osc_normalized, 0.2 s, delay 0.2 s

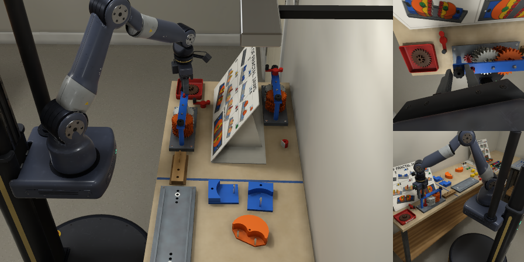R 406 350 926, 0 0 -100, 21 -98 0, 32. Base. Camera 527 -1120 2022, -4 75 -67, 100 4 -2

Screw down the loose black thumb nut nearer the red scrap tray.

[-0.002, 0.000, 0.002, -0.001, -0.001, 0.009, 0.43, 0.000, 0.000, 0.000]
